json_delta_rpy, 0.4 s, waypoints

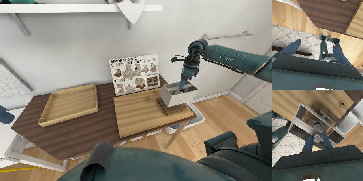R 423 -409 233, 0 0 -100, 73 -68 0, 31. L 311 293 379, 0 0 -100, 0 -100 0, 110. Base. Camera 108 -25 573, 70 -23 -68, -31 -95 0

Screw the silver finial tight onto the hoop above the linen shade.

{"right": {"position": {"x": 0.3, "y": 0.0, "z": -0.2}, "rotation": {"roll": 0.0, "pitch": -0.2, "yaw": 36.6}, "grip": 0.33}, "left": {"position": {"x": 0.2, "y": -0.1, "z": -0.1}}}
